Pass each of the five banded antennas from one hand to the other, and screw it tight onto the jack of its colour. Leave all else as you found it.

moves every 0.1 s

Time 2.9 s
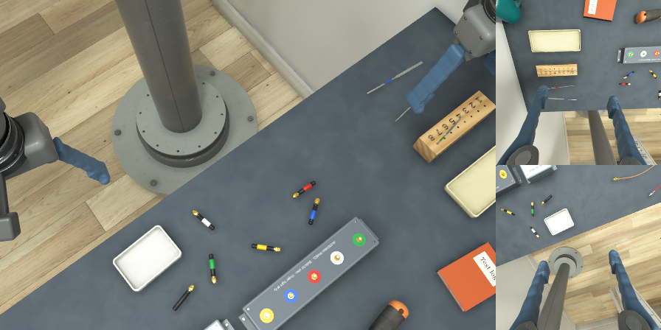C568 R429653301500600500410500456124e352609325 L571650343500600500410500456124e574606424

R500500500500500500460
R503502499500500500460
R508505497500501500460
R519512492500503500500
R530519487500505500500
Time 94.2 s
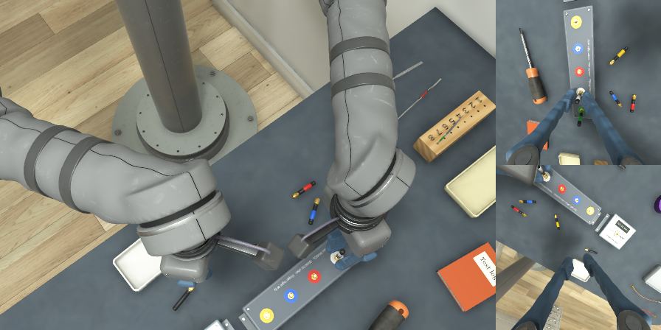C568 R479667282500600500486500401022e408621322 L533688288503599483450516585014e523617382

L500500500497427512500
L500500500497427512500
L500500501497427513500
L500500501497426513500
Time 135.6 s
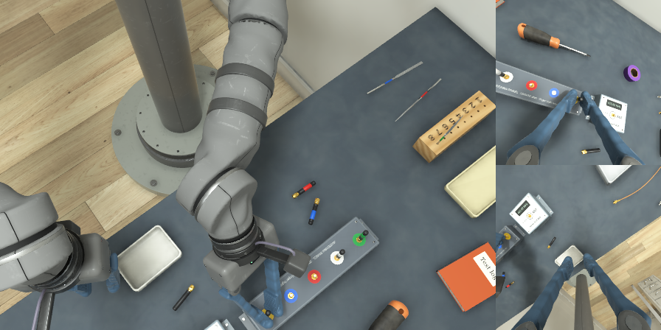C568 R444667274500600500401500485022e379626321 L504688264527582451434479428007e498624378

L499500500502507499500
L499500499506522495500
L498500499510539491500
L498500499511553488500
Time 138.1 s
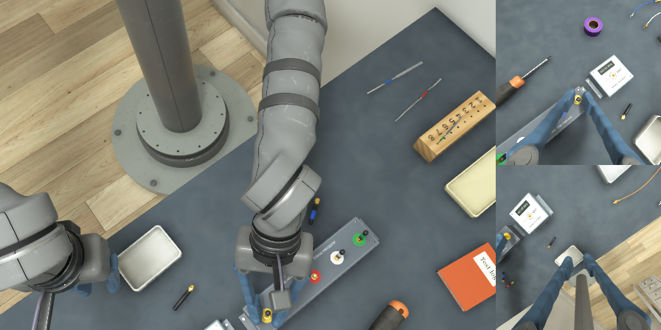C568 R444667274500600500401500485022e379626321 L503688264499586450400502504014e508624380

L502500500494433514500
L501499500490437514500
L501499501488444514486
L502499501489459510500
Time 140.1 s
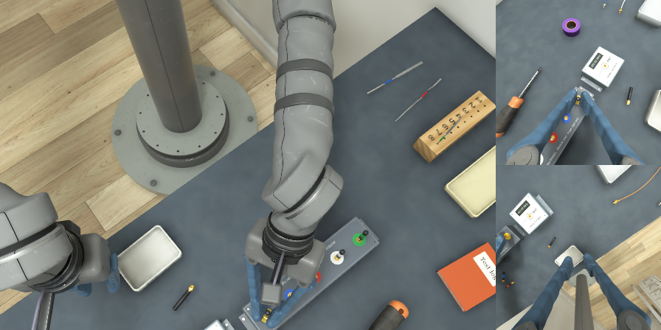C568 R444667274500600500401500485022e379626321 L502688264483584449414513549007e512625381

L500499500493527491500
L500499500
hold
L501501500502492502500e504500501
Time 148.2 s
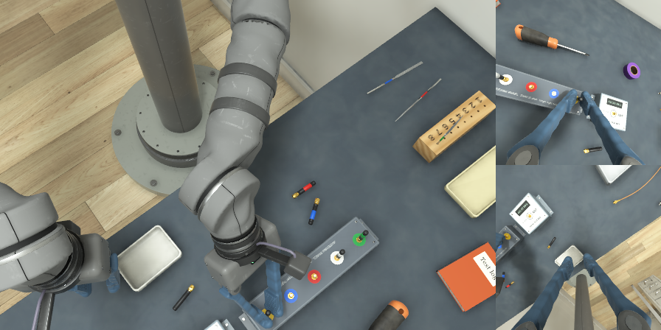C568 R444667274500600500401500485022e379626321 L504688264527583450433479429007e499624379

L500500499499497501500
L499500499503510498500
L499500499507525494500
L498500499510542490500
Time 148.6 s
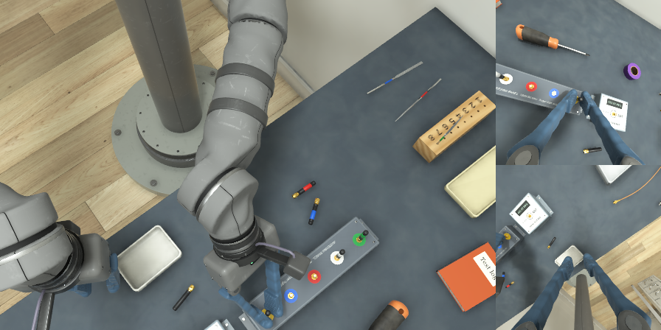C568 R444667274500600500401500485022e379626321 L504688264525583451428482433007e499623378

L498500499511555488500e525498502
L498500499509562486500e527498503
L498500500505565487500
L498500500500565486500
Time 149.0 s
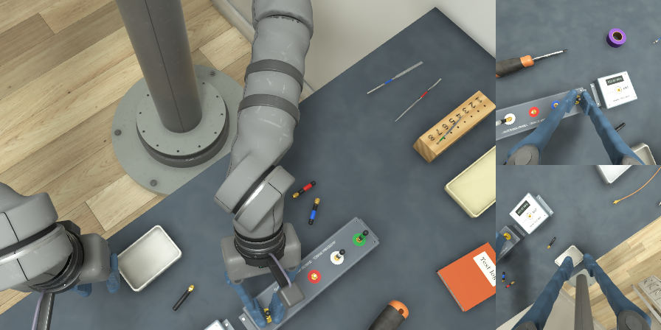C568 R444667274500600500401500485022e379626321 L503688264509586450403496476006e507623379

L498500500495565486500
L498499500492562485500
L498499500489557485510
L499499500490543487508
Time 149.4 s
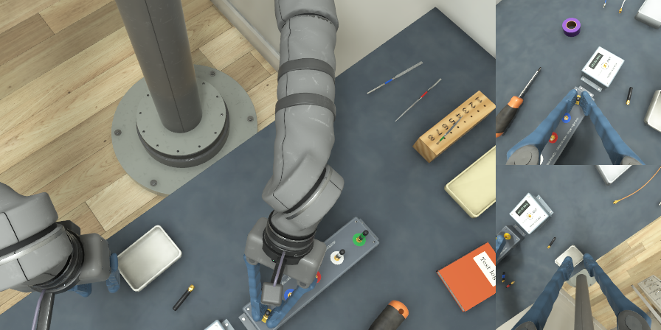C568 R444667274500600500401500485022e379626321 L502688264485585449410510543006e512624380

L499499500492527491500
hold
L500500500
hold
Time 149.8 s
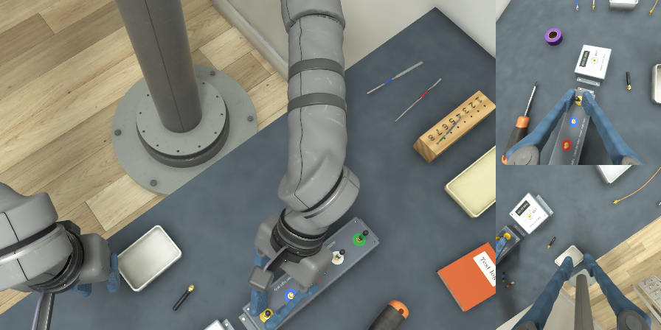C568 R444667274500600500401500485022e379626321 L502688264477582448428522566014e514625381

hold
L500500500503491503500
L501500499506478507500
L501500499509462511500
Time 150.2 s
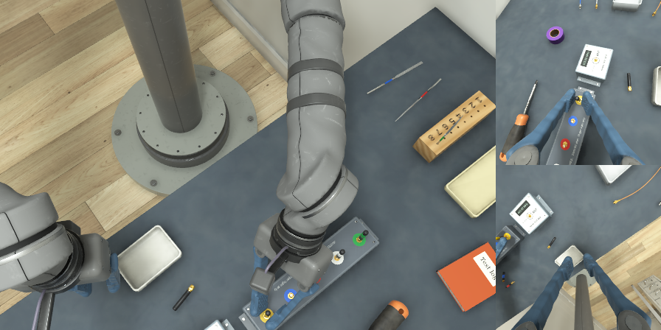C568 R444667274500600500401500485022e379626321 L502688264479583448424519561014e513625381

L502500499510449513500
L502500500509441514500
L502500500506436514500
L502499500501434513500
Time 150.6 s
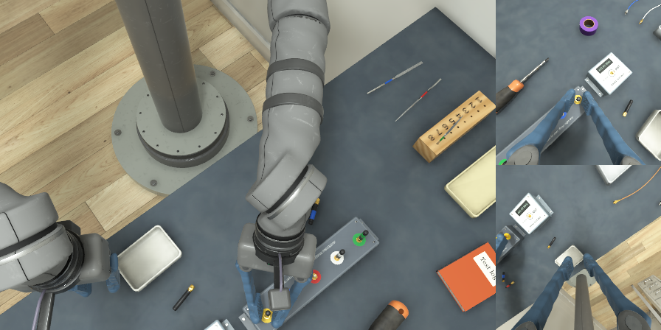C568 R444667274500600500401500485022e379626321 L503688264497586450401503511014e509624380

L503499500496433514500e477495495
L502499500491435514500
L502499500488440514500
L501500501488452512486
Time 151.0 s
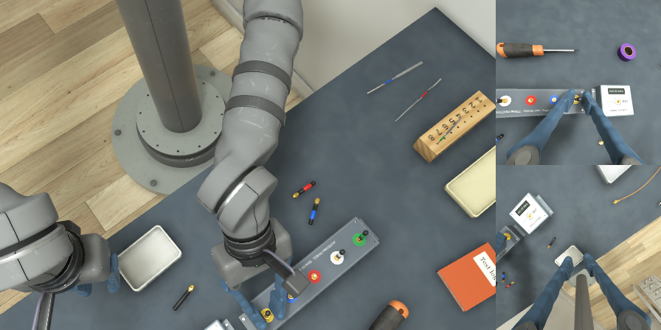C568 R444667274500600500401500485022e379626321 L504688264519585450417487446014e502623379

L501500501491469508500
L501500501
hold
hold
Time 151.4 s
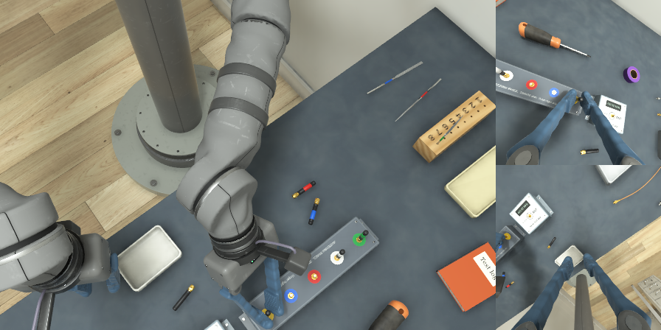C568 R444667274500600500401500485022e379626321 L504688264527582450435477427008e499624379

hold
L499500500502506498500
L499500499506520495500
L498500499510536491500
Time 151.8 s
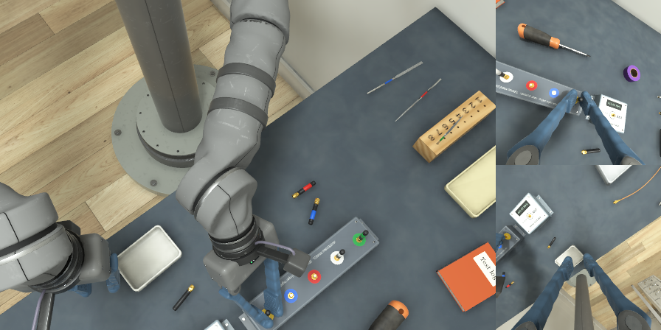C568 R444667274500600500401500485022e379626321 L504688264527583450431480430007e499624378

L498500499512551488500
L498500499510560487500
L498500500507564487500
L497500500502565487500
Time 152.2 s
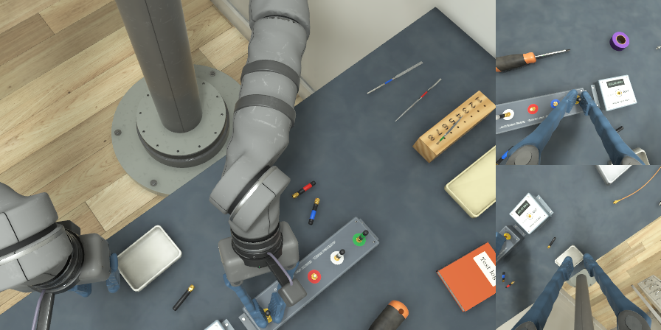C568 R444667274500600500401500485022e379626321 L503688264508586450403496478006e506623379

L497500500497565486500
L498500500493564485500
L498500501490559485500
L499499501489550486510
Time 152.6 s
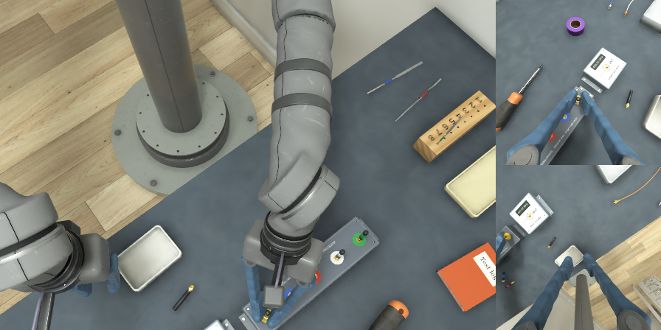C568 R444667274500600500401500485022e379626321 L502688264485585449411511544006e511624380

L499499500491533490508
L500499500
hold
L501499500499502498500
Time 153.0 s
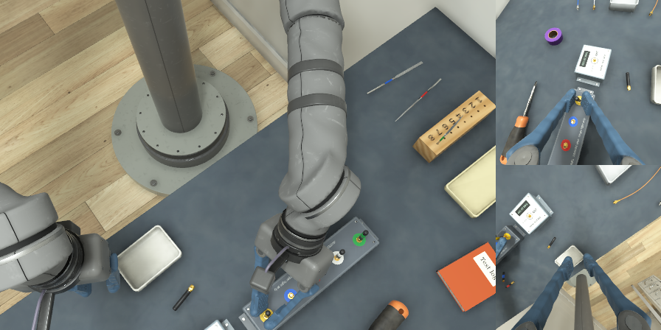C568 R444667274500600500401500485022e379626321 L502688264477582448428521566014e513625381

L501500500
L501501500501496500500
L500500499505484505500
L501500499508469509500
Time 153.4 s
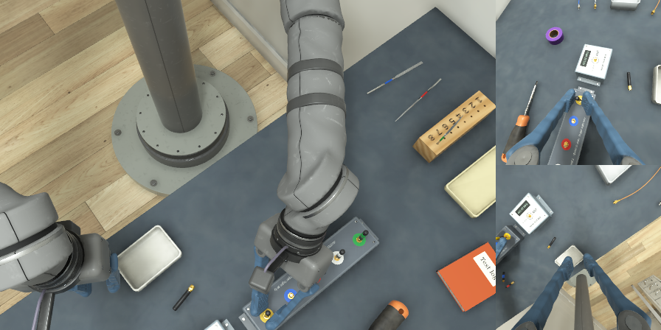C568 R444667274500600500401500485022e379626321 L502688264479583448426521563014e513625381

L501500499510454512500e492494496
L502500500510443513500
L502500499506438514500
L502500500502435514500
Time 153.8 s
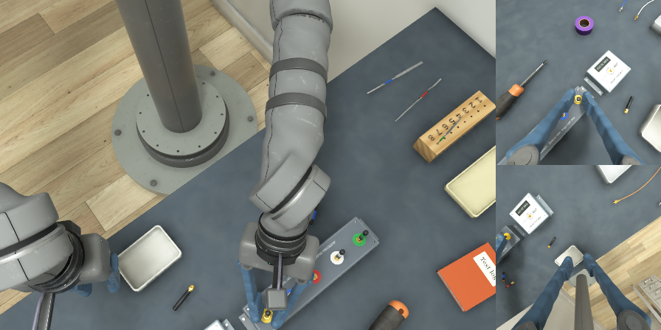C568 R444667274500600500401500485022e379626321 L503688264495586450402505518014e510623380

L503500500497434514500
L502499501493433514500
L501499500489438514500
L501499501488446513486
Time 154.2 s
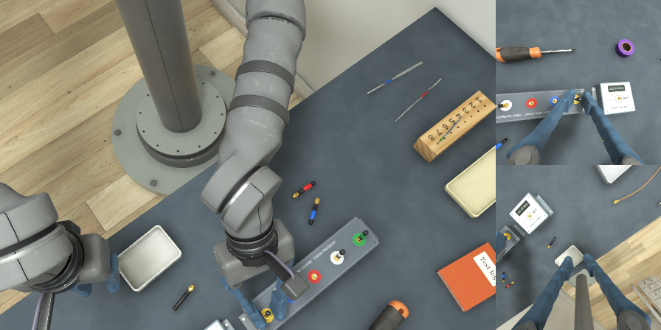C568 R444667274500600500401500485022e379626321 L503688264518585450414489451014e503623379

L502500501490463509500
L501500500494479506500
L500500500497491502500
hold
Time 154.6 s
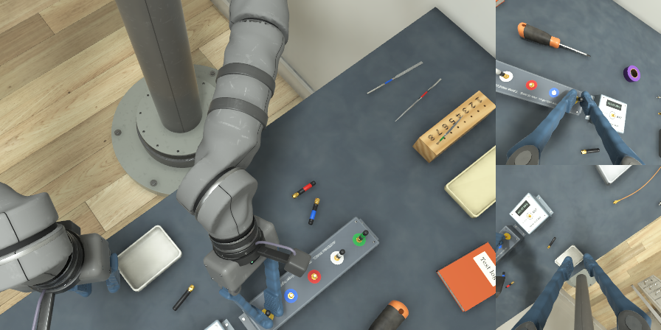C568 R444667274500600500401500485022e379626321 L504688264527582450435478428007e499624378

hold
L499500500500502500500
L499500499504514497500
L499500499508528493500
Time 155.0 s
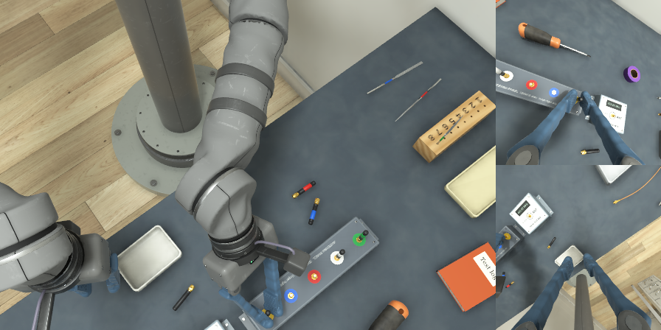C568 R444667274500600500401500485022e379626321 L504688264527582450433479429007e499624379

L498500499511544489500
L498500499511555487500
L498500499508561487500
L498500500505564487500
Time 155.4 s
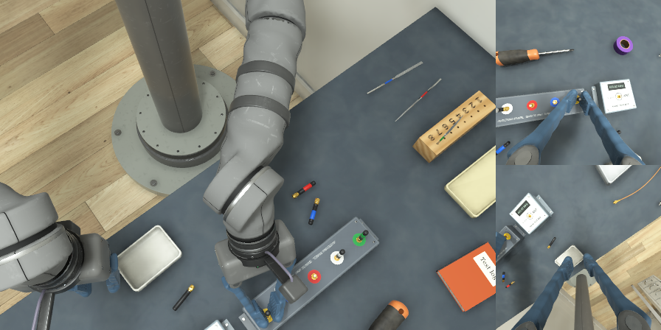C568 R444667274500600500401500485022e379626321 L503688264511586450405495470006e504624379

L498499500500565487500e526501504
L498499500495565486500e522500504
L498499500491562485500
L498499500489556485510
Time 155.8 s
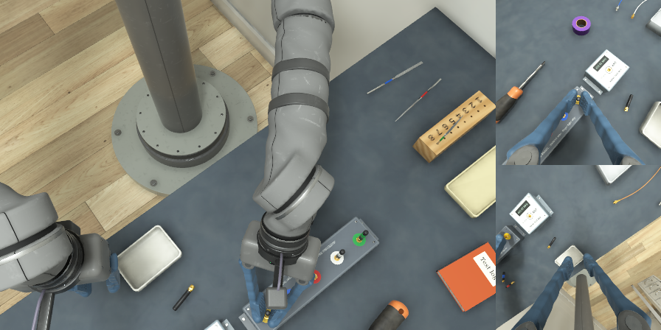C568 R444667274500600500401500485022e379626321 L503688264487585449408509537006e512624380

L499499500490542487507
L500499500493525492500
L500500500
hold
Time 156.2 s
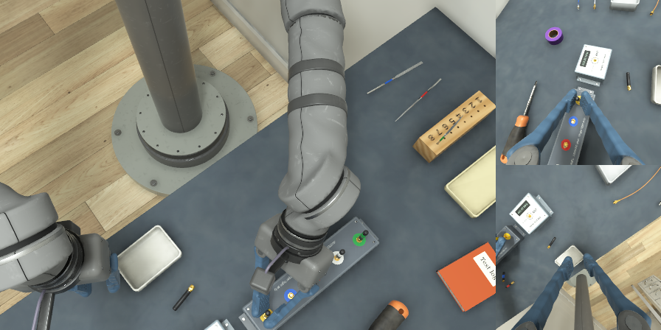C568 R444667274500600500401500485022e379626321 L502688264477582448428521566013e513624381

hold
hold
hold
L501500500504486504500
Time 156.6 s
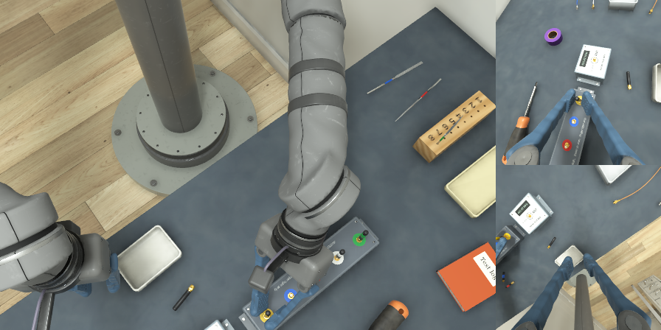C568 R444667274500600500401500485022e379626321 L502688264477582448428522566014e514625381

L501500499508471508500
L501500499510455512500
L501500499510445513500
L502500500507439514500
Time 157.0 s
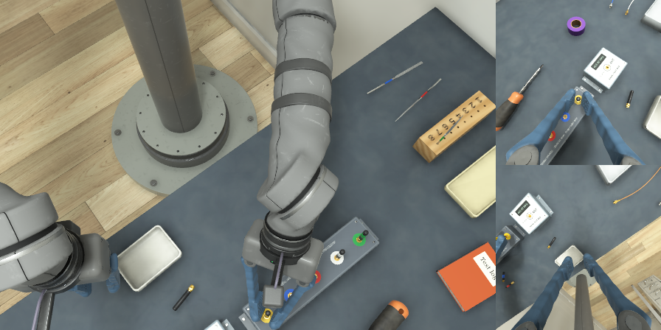C568 R444667274500600500401500485022e379626321 L503688264488585449407509537014e511624380

L502499500503436513500
L502499500498434514500
L502500500494433514500
L502499500490436514500
